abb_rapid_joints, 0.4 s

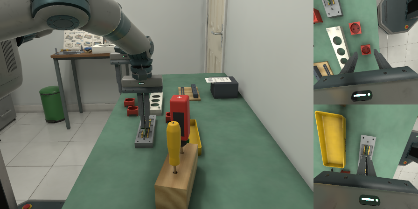R joints 105 13 -120 95 -77 63 -14, 598 -20 50, 0 0 -100, -100 1 0, 4. L joints 108 52 -117 124 92 -73 159, 499 269 79, 0 -1 -100, -100 0 0, 63. Torso joints 646. Base. Camera 697 -825 443, -6 93 -37, 100 5 -4
T_ROB_R: MoveAbsJ [105.1,12.7,-119.8,95.1,-76.5,63.2,-14.2], vmax, fine, tool0;
T_ROB_R: g_MoveTo 3.5;
T_ROB_L: MoveAbsJ [108.1,51.9,-117.3,123.9,92.1,-72.9,158.9], vmax, fine, tool0;
T_ROB_L: g_MoveTo 63.4;
Set_torso [645.8];
Set_base [0.0,0.0,0.0];

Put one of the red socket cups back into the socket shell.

T_ROB_R: MoveAbsJ [104.1,12.4,-120.2,94.8,-77.6,62.4,-13.8], vmax, fine, tool0;
T_ROB_R: g_MoveTo 0.0;
Set_base [0.2,-0.1,0.0];
